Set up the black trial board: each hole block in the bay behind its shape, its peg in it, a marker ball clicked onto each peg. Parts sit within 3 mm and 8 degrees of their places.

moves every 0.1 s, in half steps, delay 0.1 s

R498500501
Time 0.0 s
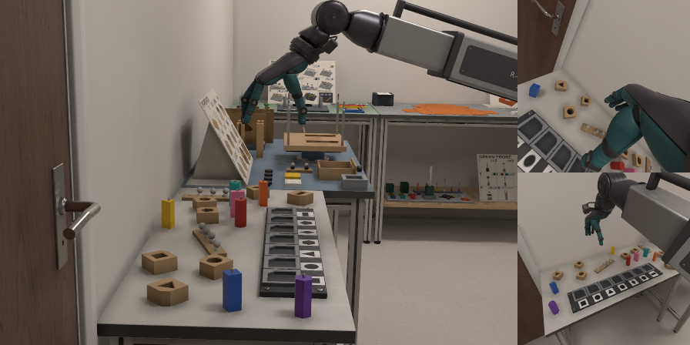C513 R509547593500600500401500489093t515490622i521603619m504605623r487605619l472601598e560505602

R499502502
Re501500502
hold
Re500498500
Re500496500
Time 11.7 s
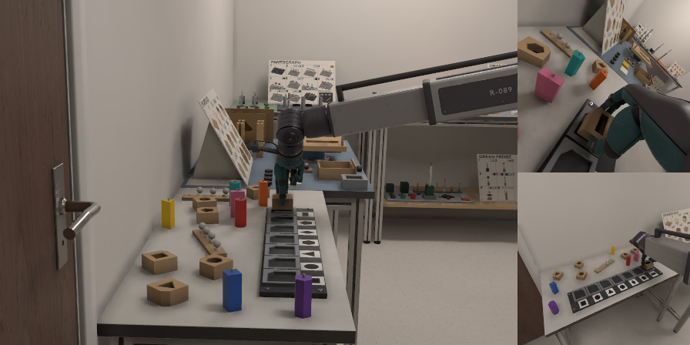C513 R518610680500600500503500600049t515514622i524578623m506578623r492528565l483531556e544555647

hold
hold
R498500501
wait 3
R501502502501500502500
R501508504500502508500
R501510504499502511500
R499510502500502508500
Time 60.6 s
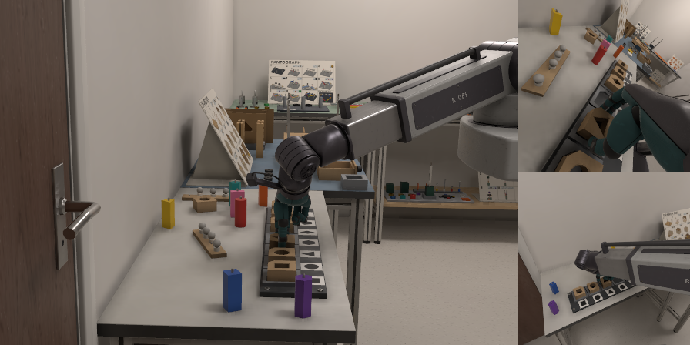C513 R516614603495600500504500600049t515514622i523578623m506578623r492528565l484530556e541558587

R496506502498500492500
R495506503499500489500
R493508503500500491500
hold
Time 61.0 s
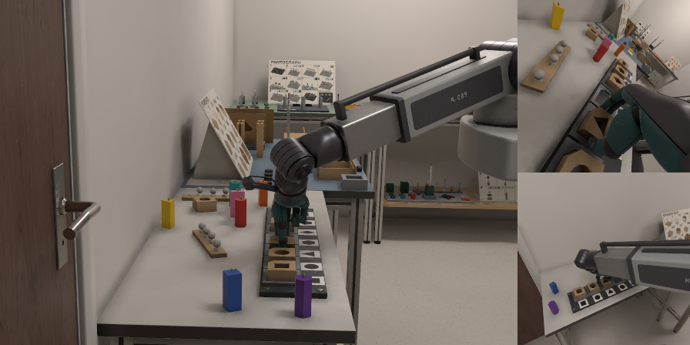C513 R515615603502600500505500600049t515514622i523578623m506578623r492528565l484530556e538559587

R498504501499500498500
R498504501
hold
Rt502516497i500491499m500491498
Rt501507499i500496500m500496499
R498500501t500499500i500501500m500501500r500501500
Rr500500499
Rt500499500r500499500
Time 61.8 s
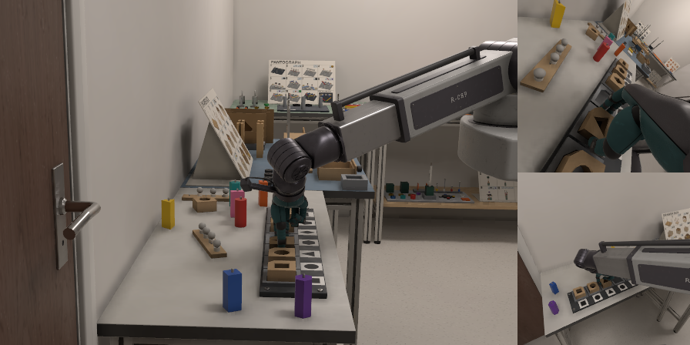C513 R515615603502600500505500600052t515512622i524580623m506580623r492528565l484530556e537558587

R497500504t500499500i500501500m500501500r500499500
R497498504t500498500i500502500m500502500
R499484503t500495500i500506500m500507500r500501502l500500502
R499464503t500499500i500502500m500502500r499502505
R492442515500492500500t500498500i500503500m500503500r499501505l499500507
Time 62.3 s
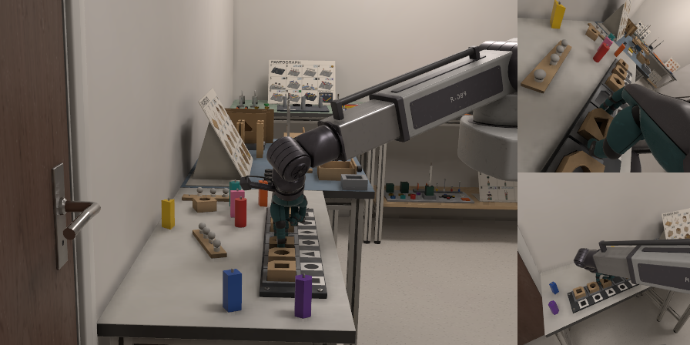C513 R515613603502600500504500600060t515509622i524583623m506584623r492528567l483530557e537555587

R482426533500482500500t500496500i500505500m500505500r499502508l500500508
R468442562500466500500t500496500i500506500m500506500r500502507l499502510
R455472590500448500500
R443490609501438502500r500501502
